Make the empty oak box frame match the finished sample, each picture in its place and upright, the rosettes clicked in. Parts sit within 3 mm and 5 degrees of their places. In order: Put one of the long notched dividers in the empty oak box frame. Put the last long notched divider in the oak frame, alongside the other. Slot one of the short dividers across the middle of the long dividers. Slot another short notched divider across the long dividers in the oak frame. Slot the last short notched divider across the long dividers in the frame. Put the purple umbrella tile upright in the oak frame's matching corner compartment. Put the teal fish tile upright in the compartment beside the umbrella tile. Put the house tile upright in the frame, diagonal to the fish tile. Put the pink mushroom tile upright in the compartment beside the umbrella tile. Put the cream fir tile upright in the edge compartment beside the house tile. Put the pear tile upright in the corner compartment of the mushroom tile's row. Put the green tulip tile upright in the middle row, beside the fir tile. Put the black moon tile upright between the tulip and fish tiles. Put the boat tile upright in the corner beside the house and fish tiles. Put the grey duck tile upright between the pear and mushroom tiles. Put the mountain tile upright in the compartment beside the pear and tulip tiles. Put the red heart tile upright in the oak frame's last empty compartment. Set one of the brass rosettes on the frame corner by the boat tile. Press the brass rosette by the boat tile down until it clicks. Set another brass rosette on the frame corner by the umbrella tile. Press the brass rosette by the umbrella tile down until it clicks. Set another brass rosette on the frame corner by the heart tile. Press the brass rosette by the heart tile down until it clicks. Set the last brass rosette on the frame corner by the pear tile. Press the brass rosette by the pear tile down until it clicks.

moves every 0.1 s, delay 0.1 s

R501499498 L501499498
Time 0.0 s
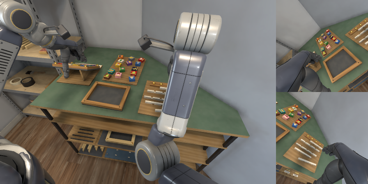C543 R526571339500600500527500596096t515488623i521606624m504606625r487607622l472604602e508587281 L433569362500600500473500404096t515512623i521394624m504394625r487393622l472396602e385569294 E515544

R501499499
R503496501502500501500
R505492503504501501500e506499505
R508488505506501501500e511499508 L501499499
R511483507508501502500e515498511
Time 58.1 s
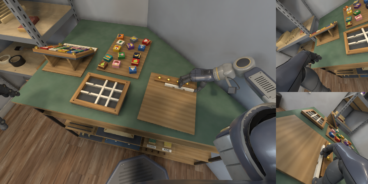C556 R559634346478597506407477528070t515504624i524589626m506589626r490540566l478539560e612582265 L393591295500600500522500403096t515512623i521394624m504394625r487393622l472396602e377591215 E487557

R481499504
R482499504
R482499504
R482499505
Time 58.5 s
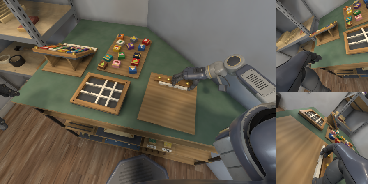C556 R551633348478597506406478527070t515504624i524589626m506589626r490540566l478539560e612582269 L393591295500600500522500403096t515512623i521394624m504394625r487393622l472396602e377591215 E487557

R481500505e497499512
R481500504e497498512
R482499504e497499511
R485499503e497500510
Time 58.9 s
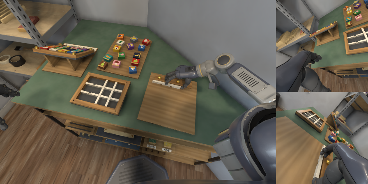C556 R543634350478597506407478528070t515504624i524589626m506589626r490540566l478539560e610582274 L393591295500600500522500403096t515512623i521394624m504394625r487393622l472396602e377591215 E487557

R488499502
R493499501
hold
hold
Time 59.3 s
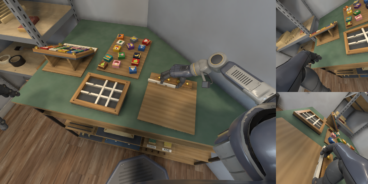C556 R537634352479597506406478527070t515504624i524589626m506589626r490540566l478539560e609582277 L393591295500600500522500403096t515512623i521394624m504394625r487393622l472396602e377591215 E487557

hold
R501490499t500510501i500493500m500492500
R500479499500498500500t500513501i500490500m500488500
R495471501500490499500t500512500i500490500m500488500
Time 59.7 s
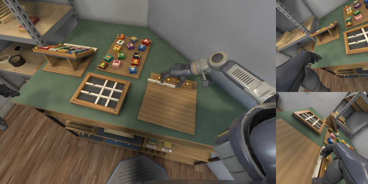C556 R537631352478597506406477527062t515508625i524585626m506585626r490540566l478539560e610581277 L393591295500600500522500403096t515512623i521394624m504394625r487393622l472396602e377591215 E487557

R489469504500480497500t500509500i500489500m500487500e493479535
R484479506500472495500t500509500i500488500m500487500e484478548
R481492507500466495500t500509500i500487500m500488500e472484556
R479499507500463495500t500511499i500493499m500494499e464488555
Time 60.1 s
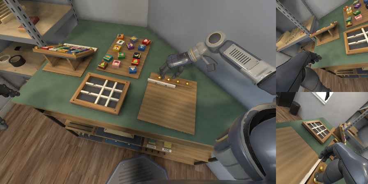C556 R532621354483599500402483494033t515521625i524571626m506569626r490540566l478539560e607573290 L393591296500600500522500403096t515512623i521394624m504394625r487393622l472396602e377591215 E487557

R479499507502462494500t500505499i500495499m500497499e458487552
R479499506503462494500t500505500m500499500e454486546
R480499506503463495500t501502499i500497499m500498499e450487541
R480500506504463496500t500501500i500499500m500499500e448489535
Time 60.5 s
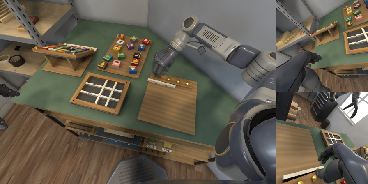C556 R523621357493600495420491440020t515529624i524564625m506564625r490540566l478539560e589568312 L393591295500600500522500403096t515512623i521394624m504394625r487393622l472396602e377591215 E487557

R480502505504463496500t501505499i500498500m500497499r500500499l501500499e448489528
R483512504504468497500t500500501i500500501m500500501r500500501l501500500e453495521
R487522504504475498500t500505499i500499500m500498500r500500499l500500499e461504513
R493525501502485499500t499498501i500501501m500502501r500500501l500500501e475507506
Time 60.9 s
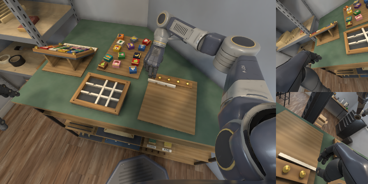C556 R516624360499600499460498409015t515532624i524563625m506562625r490540566l479539559e568564325 L393591295500600500522500403096t515512623i521394624m504394625r487393622l472396602e378591214 E487557

R499521499i500501500
R501512499
R501503499501500500500t500499500
hold
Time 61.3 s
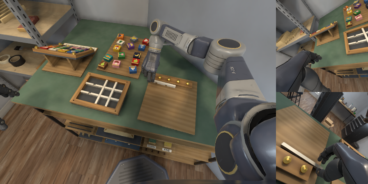C556 R514632360500600499468499405018t515531625i524563625m506564626r490540567l479539560e561567326 L393591295500600500522500403096t515512623i521394624m504394625r487393622l472396602e377591214 E487557

hold
R501506499
R501512499
R501512498
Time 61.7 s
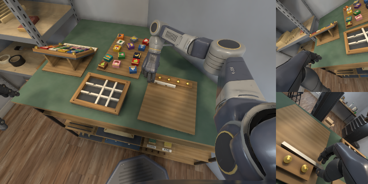C556 R515633360500600500468500405018t515530625i524563625m506564626r490540567l479539560e562567326 L393591295500600500522500403096t515512623i521394624m504394625r487393622l472396602e378591215 E487557

R501508498
hold
R501501499
hold
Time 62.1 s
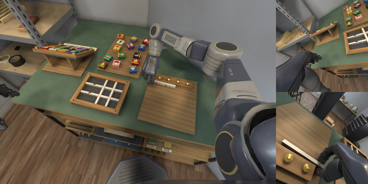C556 R515636360500600500468500405018t515530624i524563625m506564625r490540567l479539560e561569326 L393591295500600500522500403096t515512623i521394624m504394625r487393622l472396602e378591215 E487557

hold
Rt500505500i500496500m500495500
hold
Rt500506500i500495500m500494500
Rt500507500i500495500m500494500
Rt501507499i500495500m500494500
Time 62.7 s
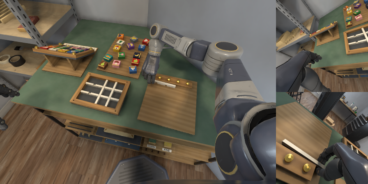C556 R515636360500600500468500405012t514532625i524560625m506559626r490540567l479539560e561569326 L393591295500600500522500403096t515512623i521394624m504394625r487393622l472396602e378591215 E487557

Rt501508499i500495500m500494499
Rt501506499i500499500m500498499
Rt501514496i499496498m499495497r500500498l500500498
Rt502522492i498493496m499492495r500500497l501500497
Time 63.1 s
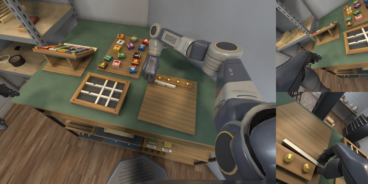C556 R515636360500600500468501405007t515534626i524556626m507555626r490540567l479539560e561569326 L393591295500600500522500403096t515512623i521394624m504394625r487393622l472396602e378591215 E487557

Rt503526489i498490495m499489494
Rt503525490i498490496r500500497l501501497
Rr500500497
R500495498m499488494r500500497l500500498
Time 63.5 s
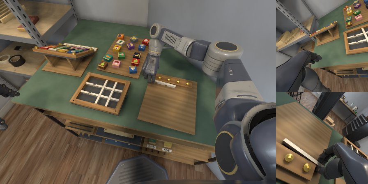C556 R515636360500600500468501405005t515536625i524556625m507555626r490540563l479540556e561569326 L393591295500600500522500403096t515512623i521394624m504394625r487393622l472396602e378591215 E487557

R500485498r500500497l500500498
R496472499500504501500
R486460499500509501500r500501497l500501498e503483502
R470464498500518501500e499485503
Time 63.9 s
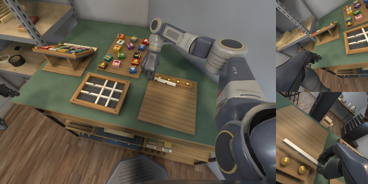C556 R513628360499600500464500407004t515536625i524556625m507555625r490540560l479540554e563567326 L393591295500600500522500403096t515512623i521394624m504394625r487393622l472396602e377591214 E487557

R450482497500529501500t502524491r500501498l500501498e496498501
R438496497501536502500e495506501
R435500497501538502500r500501498l500501498e497506499
R435500497501538502500e494504500
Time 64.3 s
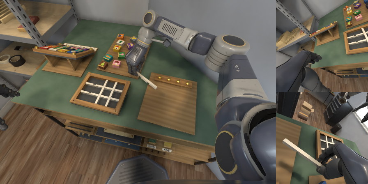C556 R490621360499600502427500432004t515536625i524556625m507555626r490541557l478541552e562564327 L393591295500600500522500403096t515512623i521394624m504394625r487393622l472396602e378591214 E487557

R435500497502538502500e488498503
R436499497503538502500r499502499e484492504
R437499497503537502500e476487505
R439502497503536502500e464480506
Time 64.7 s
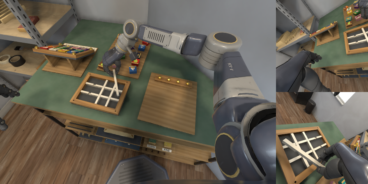C556 R462620359499600505402500482004t515536625i524556625m507555626r490543556l478542551e557563328 L393591295500600500522500403096t515512623i521394624m504394625r487393622l472396602e378591215 E487557

R443505497503534502500e456476504
R455509497503526502500e458483501
R476515498502513501500e474495499
R494516499501504501500
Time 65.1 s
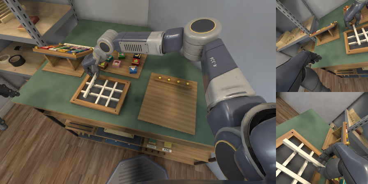C556 R440624358501600507403499525004t515536625i524556625m507555626r490543555l478542551e540554330 L393591295500600500522500403096t515512623i521394624m504394625r487393622l472396602e378591215 E487557

R501509500501501501500
hold
R501500499
hold
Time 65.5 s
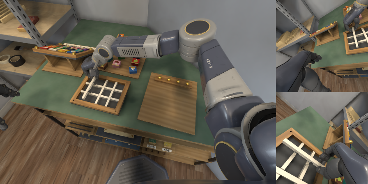C556 R439627359500600508404498527004t515536625i524556625m507555626r490543555l478542551e537555329 L393591295500600500522500403096t515512623i521394624m504394625r487393622l472396602e378591215 E487557

R501501499
R502504499500497500500
R502507499500496500500
R501507499
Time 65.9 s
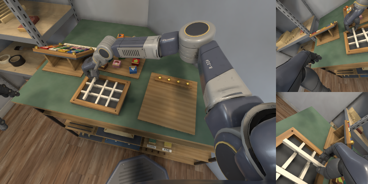C556 R440629359500600508403498524004t515536625i524556625m507555626r490543555l478542551e538556330 L393591295500600500522500403096t515512623i521394624m504394625r487393622l472396602e378591215 E487557

R500505499
R501504498
R501503498
R501505499498500501500
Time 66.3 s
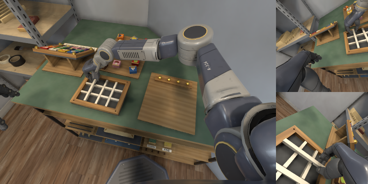C556 R439631358500600508403498523004t515536625i524556625m507555626r490543555l478542551e537558329 L393591295500600500522500403096t515512623i521394624m504394625r487393622l472396602e378591215 E487557

R502507500496500501500
R502508500496500501500
R501508500497500501500
R501507500497500501500
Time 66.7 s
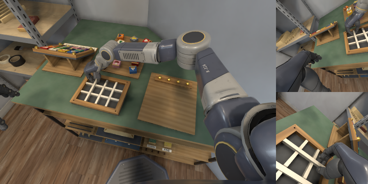C556 R439635359499600503403498523004t515536625i524556625m507555626r490543555l478542551e537562329 L393591295500600500522500403096t515512623i521394624m504394625r487393622l472396602e378591215 E487557

R502504500498500501500
hold
R501502499
hold
hold
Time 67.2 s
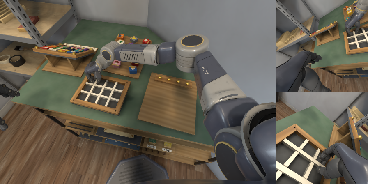C556 R439636359498600501403498523004t515536625i524556625m507555626r490543555l478542551e537565329 L393591295500600500522500403096t515512623i521394624m504394625r487393622l472396602e378591215 E487557

hold
Re501513498
Re503524496
Re503527494
Re501526493
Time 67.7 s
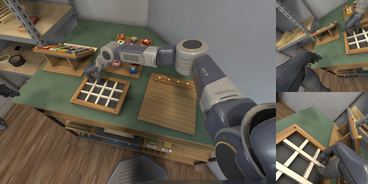C556 R439636359498600501403498523004t515536625i524556625m507555626r490543555l478542551e538570328 L393591295500600500522500403096t515512623i521394624m504394625r487393622l472396602e378591215 E487557

Re499526492
Re498526491
Re496526490
R501501499e495524489
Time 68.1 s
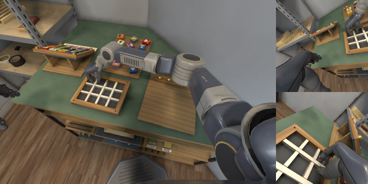C556 R439636359498600500403498523004t515536625i524556625m507555626r490543555l478542551e538581325 L393591295500600500522500403096t515512623i521394624m504394625r487393622l472396602e378591215 E487557

Rt501513496i499494498m499493497e495519491
R501500499500500500500t500501500i500499500m500499500
Rt500499500i500501500m500501500
R502500499t500498500i500503500m500503500
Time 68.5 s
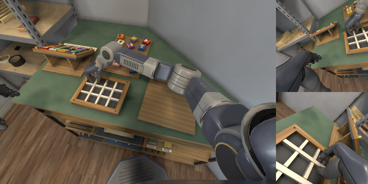C556 R439636359498600500403498523006t515535625i524556625m507556626r490543555l478542551e536588322 L393591295500600500522500403096t515512623i521394624m504394625r487393622l472396602e378591215 E487557

Rt500497499i500504499m500504499
Rt500493499i500507499m500508499r500499502l500499501
R501494499t501483499i500515500m500515499r500498504l500498504
R501483500t501474499i500521501m500520500r501496505l501497504
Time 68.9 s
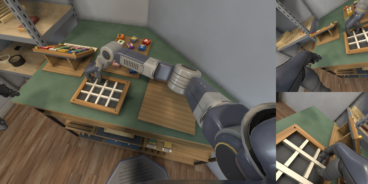C556 R439636359498600500403498523013t514533624i524561625m507561625r490543556l478542551e537588322 L393591295500600500522500403096t515512623i521394624m504394625r487393622l472396602e378591215 E487557

R507470498500503500500t500478499i500520500m499520500r500499506l501499505
R518458493500508500500t500488500i499512500r500500503
R533457489500514500500t500497501r500500502l500500502
R551467485500522500500r500500502l500500502e547498499
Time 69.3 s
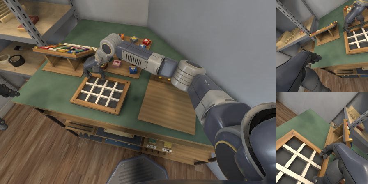C556 R443624357498600500404498529061t515508624i524584625m506584625r490541562l478539556e541585323 L393591295500600500522500403096t515512623i521394624m504394625r487393622l472396602e378591215 E487557

R562477485500527500500t500501500r500499503e552502493
R566481488499528499500r500500502l501500502e549504488
R566480494499528499500r500500502e543502487
R566479501499527499500e539499486
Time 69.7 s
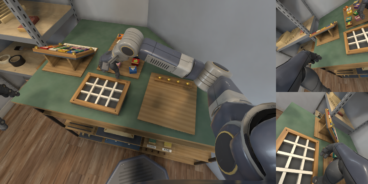C556 R467612352498600502421497562062t515508624i523585625m506585625r490540565l478539559e562585320 L393591295500600500522500403096t515512623i521394624m504394625r487393622l472396602e378591215 E487557

R565478509499526499500e535497486
R563478517499524499500e530492488
R560478525499521499500e526489490
R557477532499519499500e518491493
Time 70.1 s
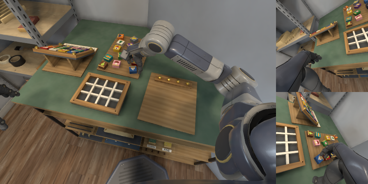C556 R495603355498600502451498587062t515508624i523585625m506585625r490540566l479539559e579584314 L393591295500600500522500403096t515512623i521394624m504394625r487393622l472396602e378591215 E487557

R553478538499517499500
R548479544499514499500
R544481547500512499500
R538482547500510499500
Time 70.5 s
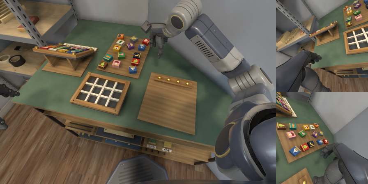C556 R519593372499600500475500597062t515508624i523585625m506585625r490540566l479539559e585580312 L393591295500600500522500403096t515512623i521394624m504394625r487393622l472396602e377591215 E487557

R530485542500507500500
R520489531501504500500e497485507
R512493518
R505497506501501499500
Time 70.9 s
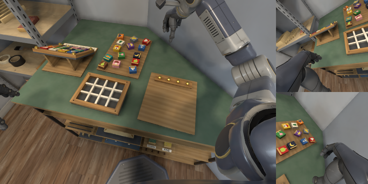C556 R532587390499600499487501599062t515508624i523585625m506585625r490540566l479539559e585572315 L393591295500600500522500403096t515512623i521394624m504394625r487393622l472396602e377591215 E487557

R501499500
hold
hold
B502503503
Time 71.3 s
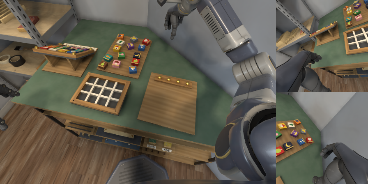C556 R533586392500600500487500599062t515508624i523585625m506585625r490540566l479539559e584571315 L393591295500600500522500403096t515512623i521394624m504394625r487393622l472396602e378591215 E487557

B507513514
B514528528
B519539539
R490498500500500499500 B521543543
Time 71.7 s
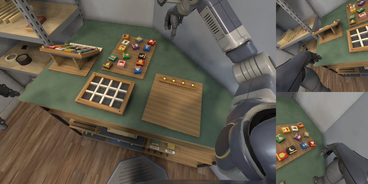C556 R532586392499600500487500599062t515508624i523585625m506585625r490540566l479539559e581571316 L392590296499600500522500403096t515512623i521394624m504394625r487393622l472396602e374591215 E487557

B519540540
B515530530
B508515515
B506507509
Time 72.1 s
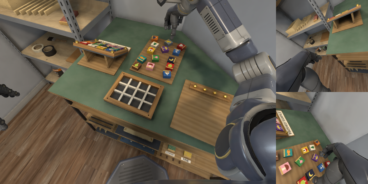C556 R534586392501600500488500599062t515508624i523585625m506585625r490540566l479539559e587571314 L394592295501600500522499403096t515512623i521394624m504394625r487393622l472396602e381591214 E487557

B514510517
B527520531
B536528541
B539531544
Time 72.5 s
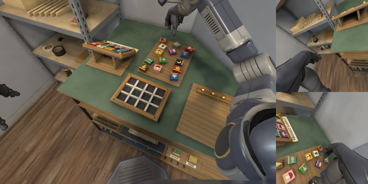C556 R532586393499600501488499599062t515508624i523585625m506585625r490540566l479539559e580572318 L391590296499600500522501403096t515512623i521394624m504394625r487393622l472396602e373591217 E487557

B535528540
B526520529
B512509514
hold
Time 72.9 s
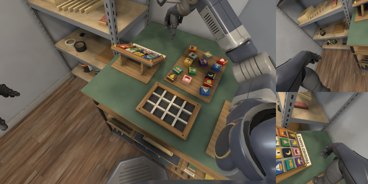C556 R534586391501600499488501599062t515508624i523585625m506585625r490540566l479539559e587571313 L394592294501600499522499403096t515512623i521394624m504394625r487393622l472396602e380591212 E487557

hold
hold
hold
hold
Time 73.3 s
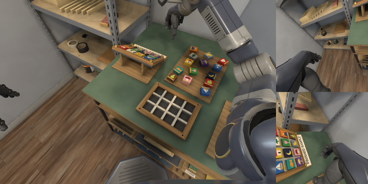C556 R533586392500600500488500599062t515508624i523585625m506585625r490540566l479539559e583572316 L392590295500600500522500403096t515512623i521394624m504394625r487393622l472396602e376591215 E487557

hold
hold
hold
hold
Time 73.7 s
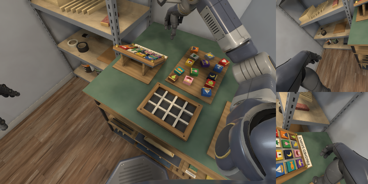C556 R533586392500600500488500599062t515508624i523585625m506585625r490540566l479539559e585571315 L393591295500600500522500403096t515512623i521394624m504394625r487393622l472396602e378591214 E487557

hold
E486496
E458489
E426481
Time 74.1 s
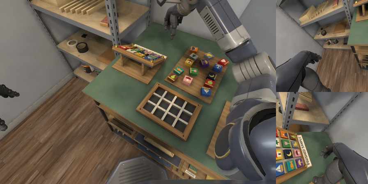C556 R531586392500600500486500599062t515508624i523585625m506585625r490540566l479539559e583571316 L392591294500600500524500403096t515512623i521394624m504394625r487393622l472396602e378591213 E486556

E406475
E405475
E426481
hold
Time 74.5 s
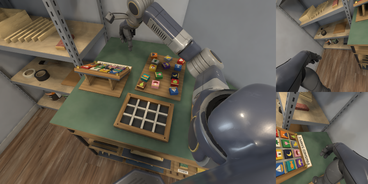C550 R474588394500600500453500588062t515508624i523585625m506585625r490540566l479539559e549573340 L377593253500600500556500417096t515512623i521394624m504394625r487393622l472396602e391593172 E466551

hold
hold
hold
hold
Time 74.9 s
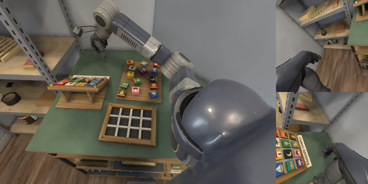C548 R450589388500600500440500580062t515508624i523585625m506585625r490540566l479539559e532574346 L374594235500600500567500426096t515512623i521394624m504394625r487393622l472396602e401594157 E457549

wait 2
R509504504t500503500i500499500m500499500
R518510509500501500500t500510500i500495500m500496500r500500499l500500499
R531518517500502500500t500504500i500498500m500498500r499500500l500500501
R541525523500502500500t500511499i500494500m500494499r500500498l500500499
